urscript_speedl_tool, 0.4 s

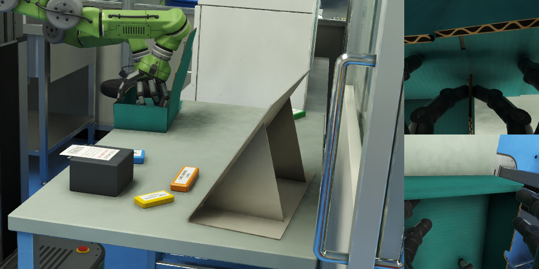R -156 467 1853, -36 93 -3, -93 -36 3, 105, tips 19 -63 145, 18 57 147, -18 58 146, -18 -58 147. L -120 520 2062, 32 94 -8, 22 0 97, 104, tips 18 58 146, 18 -62 146, -18 -7 142, -18 8 143. Base. Camera 1342, 2 29 96, 100 -6 0

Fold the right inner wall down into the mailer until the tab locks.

speedl(in_tool([0.003, -0.007, 0.051, 0.00, 0.00, 0.00]), a=5) # right
rq_move(57) # right
set_thumb([0.000, 0.010, 0.002]) # right
set_index([0.000, 0.000, 0.000]) # right
set_middle([0.000, 0.000, 0.000]) # right
set_ring([0.000, 0.000, 0.000]) # right
speedl(in_tool([0.029, 0.004, 0.036, 0.00, 0.02, 0.04]), a=5) # left
rq_move(47) # left
set_thumb([0.000, 0.000, 0.000]) # left
set_index([0.000, 0.000, 0.000]) # left
set_middle([0.000, 0.000, 0.000]) # left
set_ring([0.000, 0.000, 0.000]) # left
set_base([0.000, 0.000, 0.000])
